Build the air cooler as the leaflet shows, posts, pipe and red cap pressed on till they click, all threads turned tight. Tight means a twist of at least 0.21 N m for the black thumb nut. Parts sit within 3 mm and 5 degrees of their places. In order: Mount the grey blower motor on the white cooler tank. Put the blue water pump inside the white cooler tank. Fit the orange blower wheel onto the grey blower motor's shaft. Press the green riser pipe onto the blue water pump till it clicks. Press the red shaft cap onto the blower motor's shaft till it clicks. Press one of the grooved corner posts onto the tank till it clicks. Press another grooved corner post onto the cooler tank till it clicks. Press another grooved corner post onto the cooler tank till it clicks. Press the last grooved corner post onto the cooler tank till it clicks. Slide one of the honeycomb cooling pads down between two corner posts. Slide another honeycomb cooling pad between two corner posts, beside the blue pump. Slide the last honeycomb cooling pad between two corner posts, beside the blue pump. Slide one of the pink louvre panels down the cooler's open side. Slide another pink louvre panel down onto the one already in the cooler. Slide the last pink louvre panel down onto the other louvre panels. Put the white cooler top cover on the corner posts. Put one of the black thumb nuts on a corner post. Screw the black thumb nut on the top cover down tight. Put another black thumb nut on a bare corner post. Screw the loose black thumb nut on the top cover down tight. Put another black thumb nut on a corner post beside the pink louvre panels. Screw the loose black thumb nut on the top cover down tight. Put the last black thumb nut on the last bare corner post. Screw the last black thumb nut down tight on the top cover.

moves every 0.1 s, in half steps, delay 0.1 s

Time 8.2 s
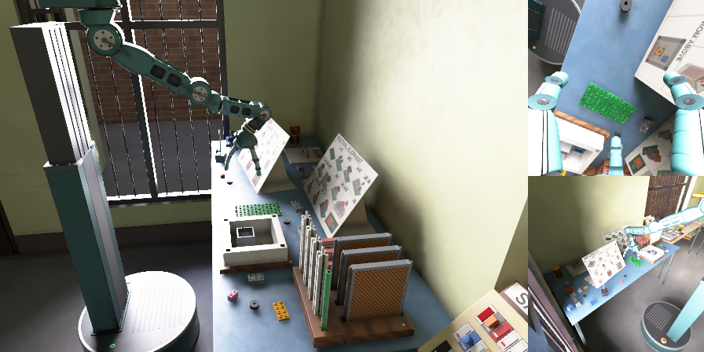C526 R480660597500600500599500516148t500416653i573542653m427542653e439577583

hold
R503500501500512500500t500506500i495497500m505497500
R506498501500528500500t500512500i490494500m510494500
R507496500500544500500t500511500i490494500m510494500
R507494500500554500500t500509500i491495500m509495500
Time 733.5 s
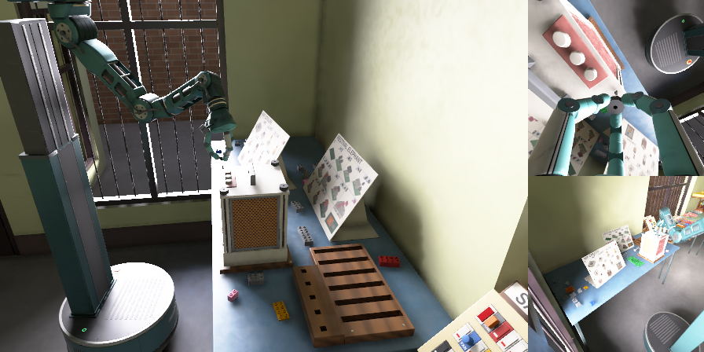C526 R465619530500600500445500584021t500481652i516509652m483510652e397587561

R501518502t499512495i485493493m515487491
R500522500t499512494i485493492m516487490
R500520500t499512494i485493492m516487490
R500516500t499512494i485493492m516487490
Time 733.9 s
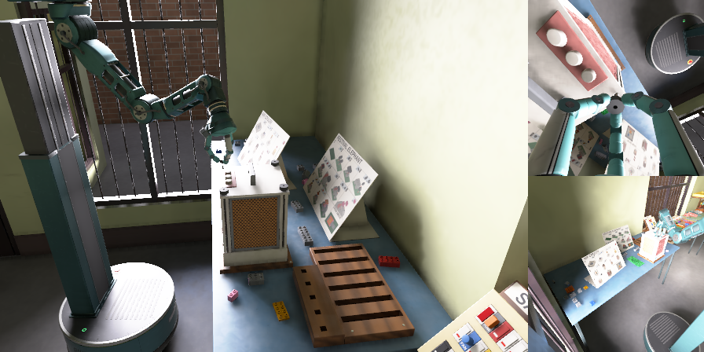C526 R465622530500600500445500584021t500481652i516509652m483510652e396588562

R503510501i485493493m515488491
R501506502i485493493m515488491
R501504504t499512495i485493493m515487491
R498504504t499512495i485493493m516487491
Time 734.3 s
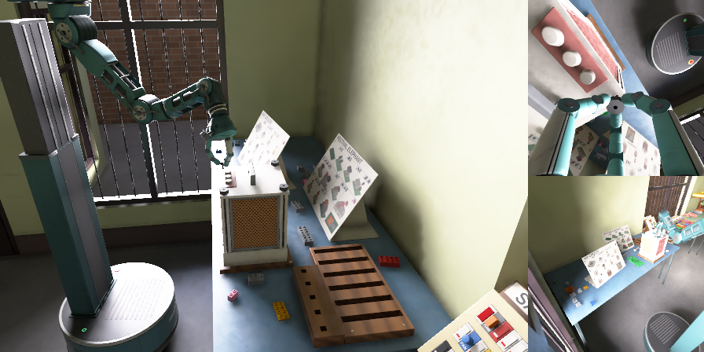C526 R465624530500600500446500584021t500481652i516509652m483510652e396588562

R496504501t499512494i485493492m516487490
Rt499512494i486494493m515487491
R497506495t499512494i486494493m515488491
R499506496t499512494i486494493m515488491
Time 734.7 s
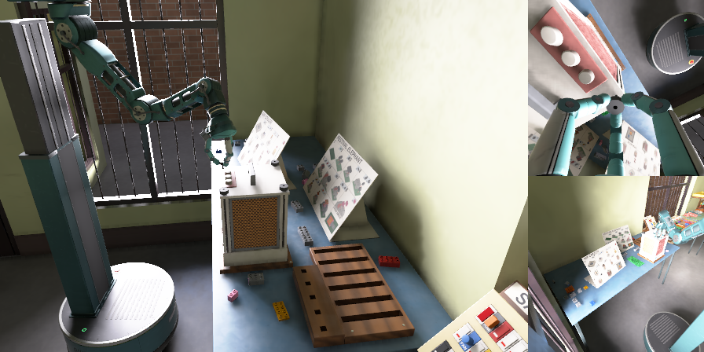C526 R465624530501600500445500584021t500481651i516509652m483510652e395589562

R501506494t499512495i486494493m515488491
R503506498t499512495i486494493m515488491
R504506499t499512495i486494493m515488491
R502506503t499512495i486494493m515488491
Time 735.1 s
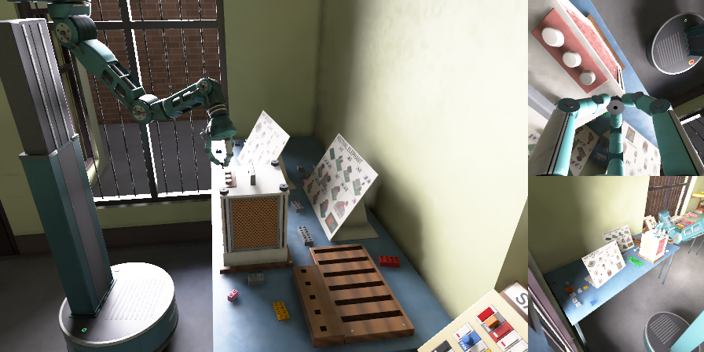C526 R465624530500600500445500584021t500482652i516509652m483510652e396588562

R501506504t499512494i486494493m515488491
R499508503t499512494i486494493m515487490
R498510501t499512494i486494493m516487490
R498512501t499512494i486494493m515488491
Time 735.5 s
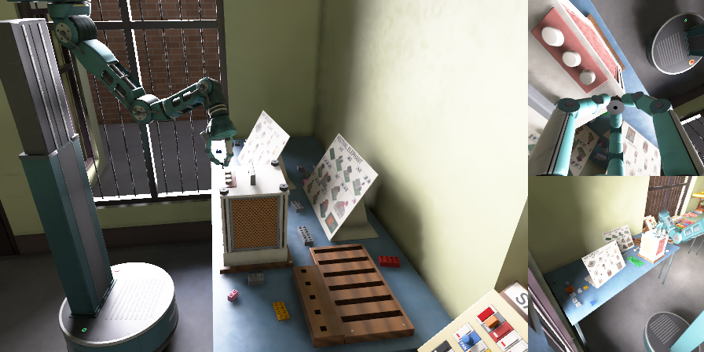C526 R465624530501600500446500584021t500481651i516509652m483510652e396588562

R498514501i486494493m515488491
Rt499512495i486494494m515488491
Rt499512495i486494494m515488491
Rt499512495i486494494m515488491
Rt499512495i486494494m515488491
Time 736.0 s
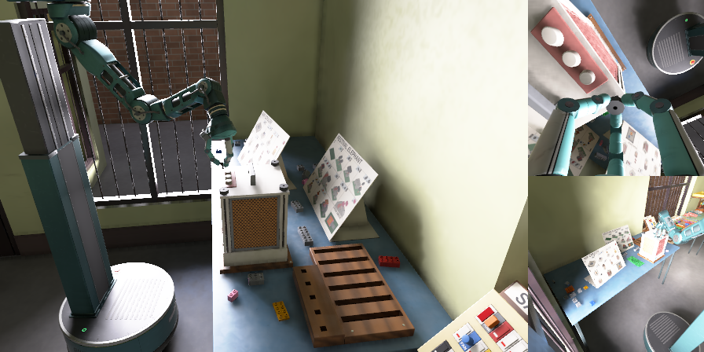C526 R465624530501600500446501584021t500481651i516509652m483510652e396588562

Rt499512495i486494494m515488491
R497506499t499512495i486494494m515488491
R497496499t499512495i486494494m515488491
Rt499512494i486494494m515488491
R503502501t499512494i486494493m515488491
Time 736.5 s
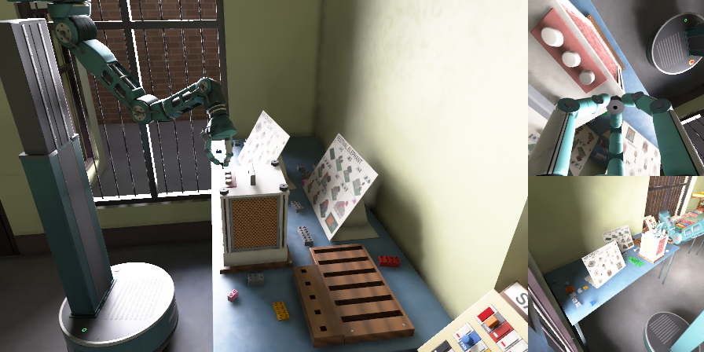C526 R465624530500600500445500584021t500481652i516509652m483510652e396588562

R501504502t499512494i486494493m515488491
R499504506t499512494i486494493m515488491
R496504505t499512494i486494493m515488491
R494504502t499512495i486494493m515488491
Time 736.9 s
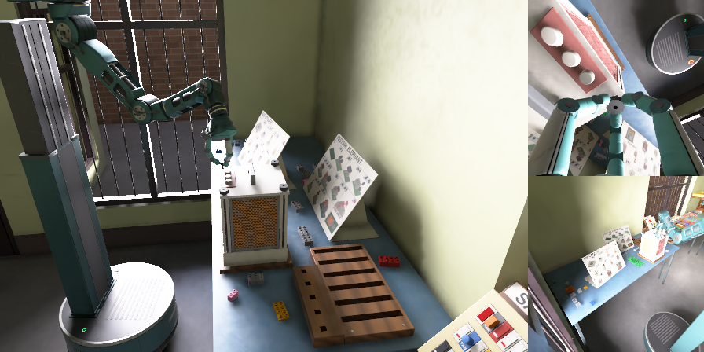C526 R465624530500600500445500584021t500481651i516509652m483510652e395589562

R495504496t499512495i486494493m515488491
R496506493t499512495i486494494m515488491
R499506491t499512494i486494493m515488491
R503506493t499512494i486494493m515488491
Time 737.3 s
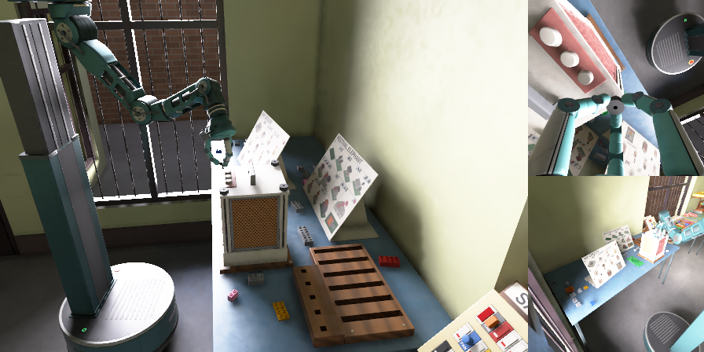C526 R464624530501600500445500584021t500481651i516509652m483510652e395589562

R507506496t499512495i486494494m515487491
R508500502t499512495i486494494m515487491
R506500506t499512495i486494493m515488491
R505500508t499512495i485494493m515487491
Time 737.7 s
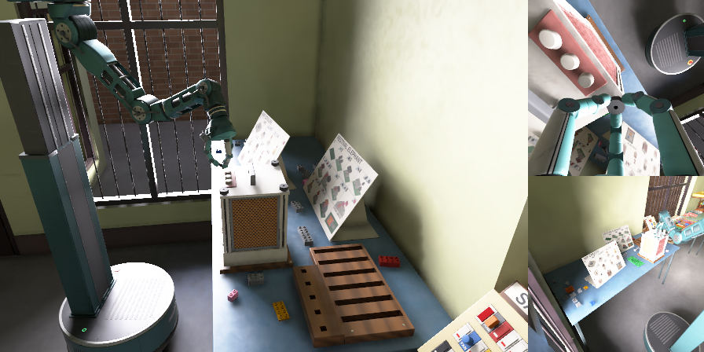C526 R465625529500600500446500584021t500482652i516509652m483510652e396588562

R503502505t499512494i485494493m516487490
R501504502t499512494i485494493m516487490
R502506499t499512494i485494493m515487490
R503506501t499512494i485494493m515488491
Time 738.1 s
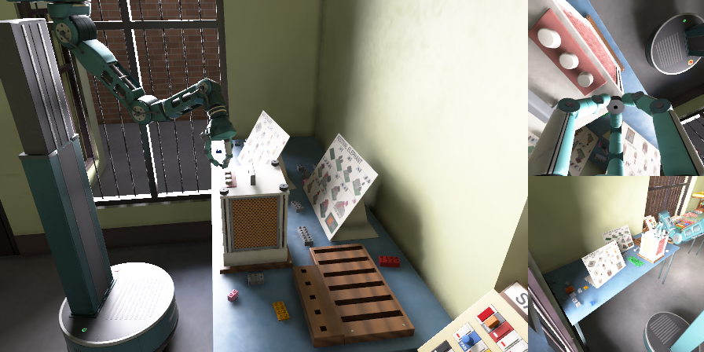C526 R464625529500600500446500584021t500481652i516509652m483510652e395589562

Rt499512494i485494493m515488491
R503502501t499512495i485494493m515487491
Rt499512495i485494493m515488491
Rt499512495i485494493m515488491
Rt499512494i485494493m515488491
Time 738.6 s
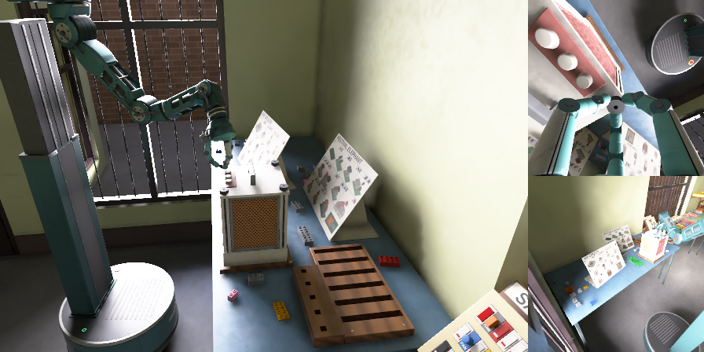C526 R464626529500600500446500584021t500482652i516509652m483510652e395589562

R503502501t499512494i485494493m515488491
R503504501t499512494i485494493m515488491
R504506502500512500500t499512495i485494493m515488492
R504506502500528500500t499511495i485494493m515488492
R504504502500538500500t499511495i485494493m515488492
R504504502500540500500t499512495i485494493m515488491
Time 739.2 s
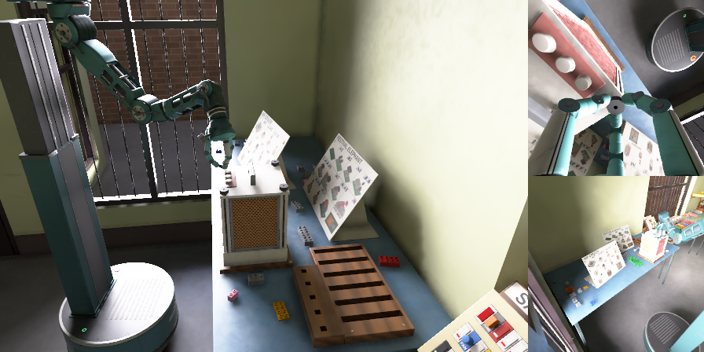C526 R464626529500600500456500590021t500482652i516509652m483510652e397588563

R503504501500540500500t499512495i485494493m515488491
R503504501500542500500t499512495i485494493m515488491
R503504501501542502500t499512494i485494492m515488491
R503504501501540502500t499512494i485494493m515488491
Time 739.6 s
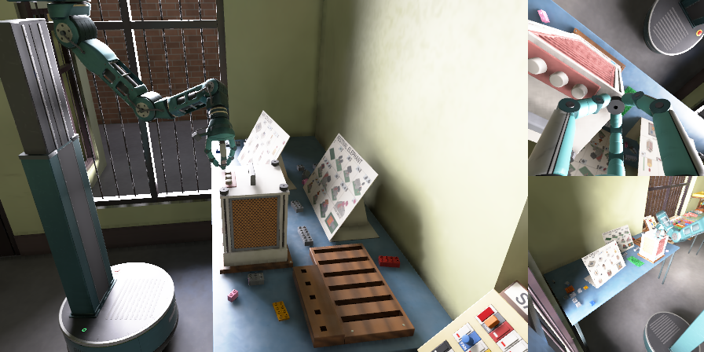C526 R464626530501600500484500599021t500482652i516509652m483510652e400584563

R503504501500540500500t499512494i485494493m515488491
R503504501500542500500t499512495i485494493m515488491
R503504501500542500500t499512495i485494493m515488491
R503504501500540500500t499512495i485494493m515488491
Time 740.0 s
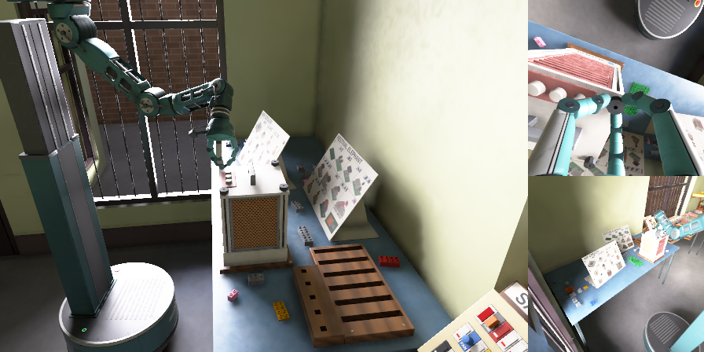C526 R464626530501600500512500599021t500482652i516509652m483510652e404580562

R504504499500540500500t499512494i485494493m515488491
R504504499501540502500t499512494i485494493m515488491
R504504499501542502500t499512494i485494493m515488491
R504504499500542500500t499512495i485494493m515488491
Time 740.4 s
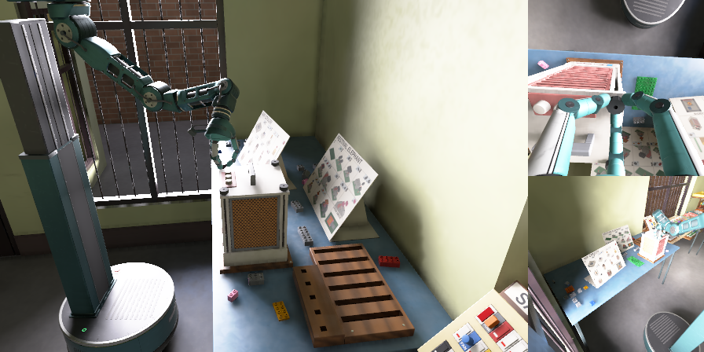C526 R464626530500600500539500592021t500481652i516509652m483510652e408574561

R503504501500540500500t499512495i485494493m515488491
R502504499500540500500t499512495i485494493m515488491
R503504498500542500500t499512494i485494493m514488491
R502504499500540500500t499512494i485494493m514488491
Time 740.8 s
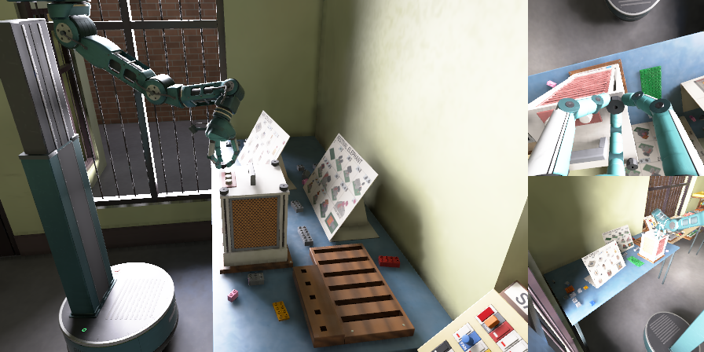C526 R464626530500600500564500577021t500481652i516509652m483510652e412568560

R502504499500528500500t499512494i485494493m515488491
Rt499512495i485494493m514488492
Rt499512495i485494493m514488492
Rt499512495i485494493m514488492
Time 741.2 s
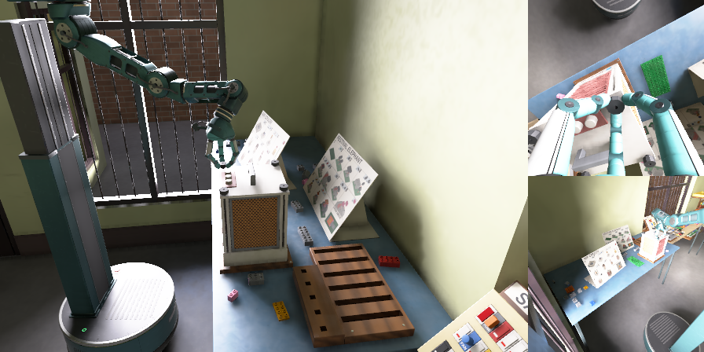C526 R464626530500600500575500566021t500481652i516509652m483510652e414564559

Rt499510495i487495494m513490493
R502502499t500504498i494498498m505496497
R502498499t500499500i501500500m499500500
R502498499500496500500t500499500
R502498499500494500500t500498500i501501500m499501500
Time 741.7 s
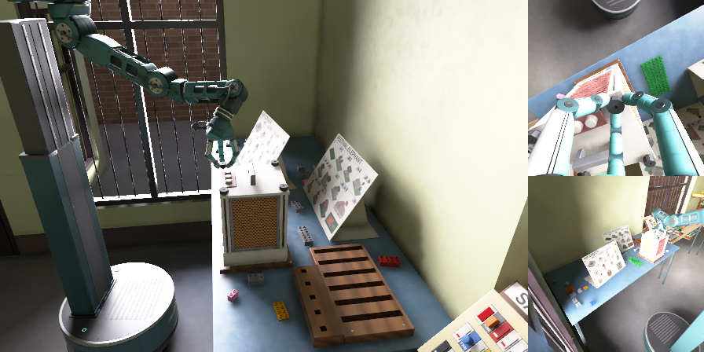C526 R464626530500600500575500567025t500480652i518510653m482510652e414565559

R502498499500492500500t500498500i501501500m498501500
R502500499500490500500t500497500i502501500m497501500
R501500502500464500500i502501499
R501500502500428500500t500499500
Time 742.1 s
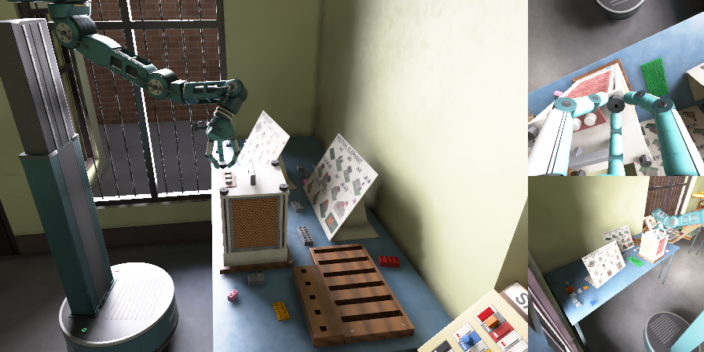C526 R465625530500600500566500575030t500476652i520511653m480512652e412568560

R498500501500404500500
R497500499500398500500i502501500
R497500499500398500500t500499500m499500500
R497500499500398500500
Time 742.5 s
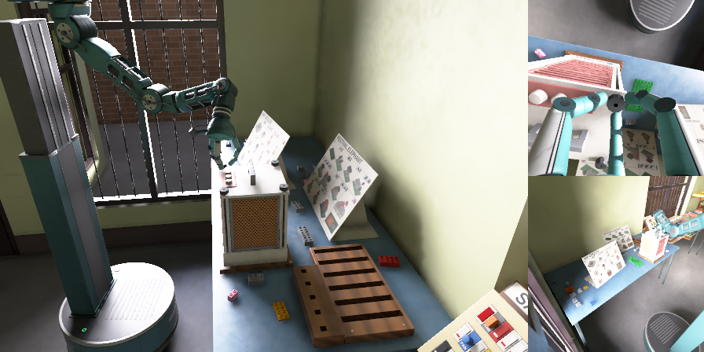C526 R465625530500600501501499600032t500476652i521512652m479512652e403582563

R499502498500398500500
R500502500500398500500
R500500500499398498500
R497500499499400498500
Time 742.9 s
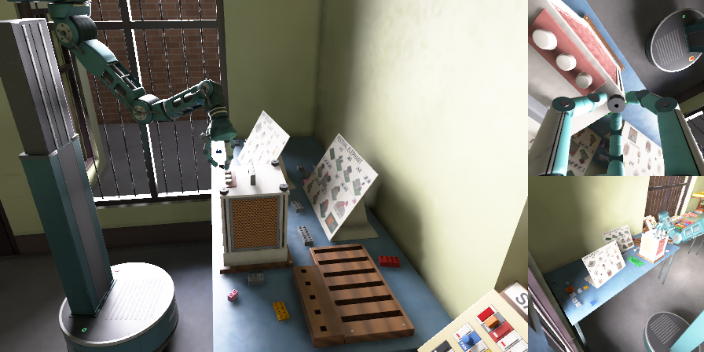C526 R465626530500600500434500575033t500475652i522513652m479512652e394590562

R499500498499430498500
R499500498500470500500
hold
hold
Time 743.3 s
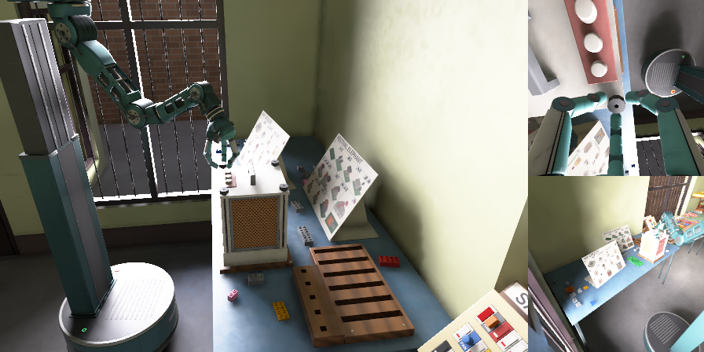C526 R465625530500600500414500551033t500475652i522513652m479512652e391591560

Ri499500500m501499500
Rt500504500i496498500m504498500
R499500498500504500500
R500500500500514500500i496498500m504498500
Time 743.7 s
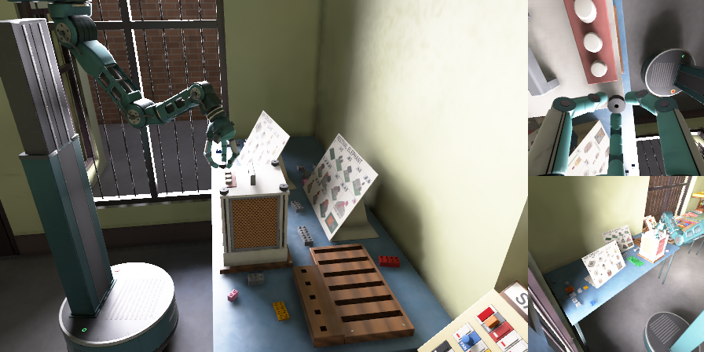C526 R465626529500600500415500552027t500478652i519511652m481511652e392591560

R500500500500546500500i498499499m502499499
R500500500500580500500t500504498i494496497m507496497
R501500502500600500500t500507497i491495496m510494495
R501500502500604500500t500507497i490494495m511494495
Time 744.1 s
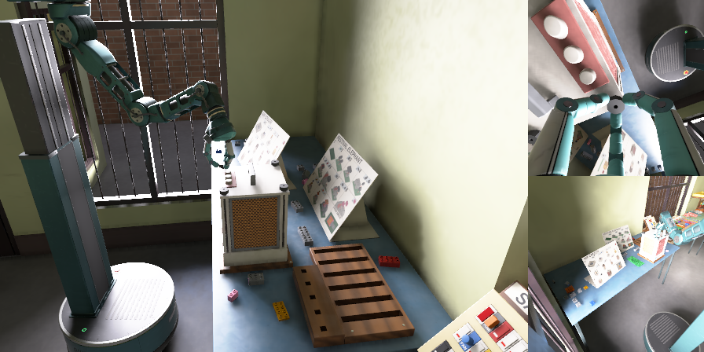C526 R464626530500600501449500586023t500480651i517510651m483510652e395589562

R503500501498604501500t500508497i489494495m512493494
R503498501498604501500t500509496i488493494m513493493
R503498501500604500500t500510496i486492493m514492492
R502498499500604500500
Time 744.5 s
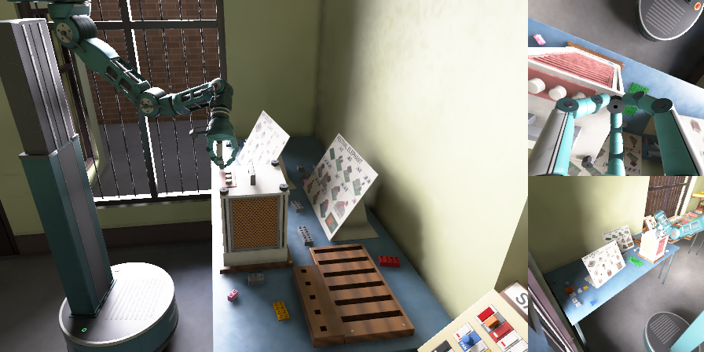C526 R464626530501600500520500598022t500481651i517510651m484509651e405579562

R502498499501604502500
R502498499501596502500
R500498500500562500500
R500498500500526500500
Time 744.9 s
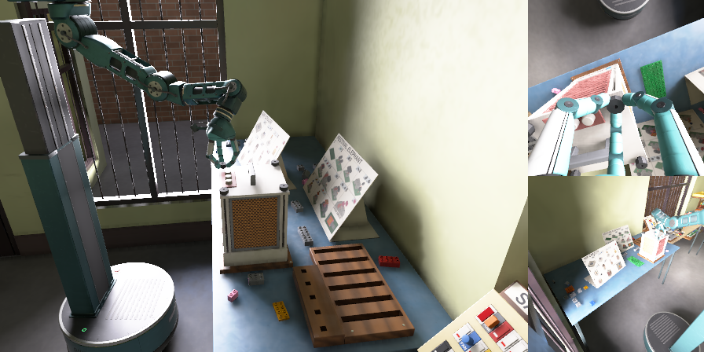C526 R465626530500600500574500567022t500481651i517510651m484509651e414565559

hold
hold
Rt500507497i490494495m511494495
R502498499500498500500t500503499i496498498m504498498
R502498499500494500500t500499500i501500500m499500500
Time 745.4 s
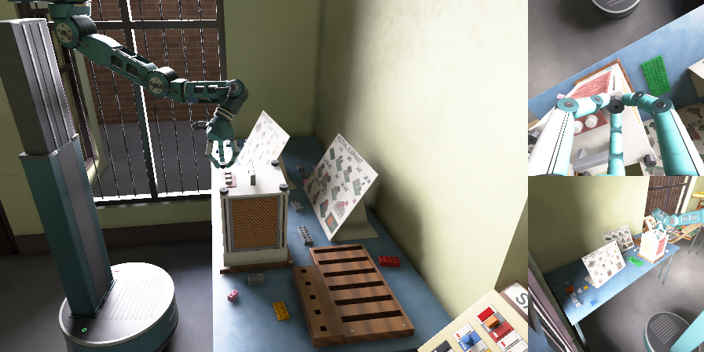C526 R465626530500600500575500566022t500481651i517510651m484510652e414564558

R500498500500486500500t500499500
R500500500500454500500t500498500i501501500m499501500
R500500500500420500500t500498500i501501500m498501500
R498502501500400500500
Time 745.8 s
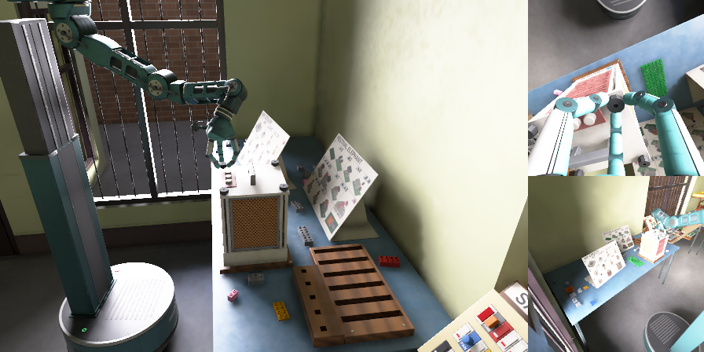C526 R465626530500600500559500581026t500478652i519511652m482510652e410572561

R498500501500396500500
R498500501500396500500
R499500498500398500500i501500500m499501500
R499502498500398500500
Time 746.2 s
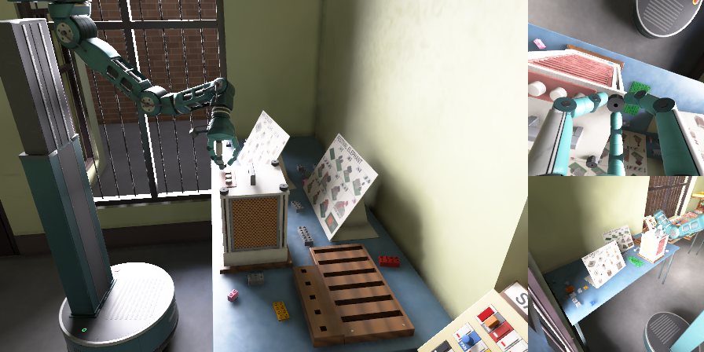C526 R465625530500600500489500599029t500477652i519511652m480511652e400585563

R499500498500396500500t500499500i501501500
R497500499500396500500t500498500i502501500m499501500
R499500498499404498500
R500500500499438498500i501501501
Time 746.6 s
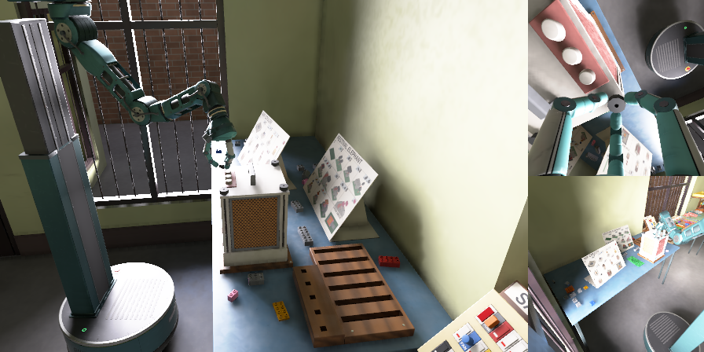C526 R465626530500600500425500567032t500476652i521512652m479512652e392591560

hold
Rt500500501
Rm499500501
Rt500502501i497498500m501499501
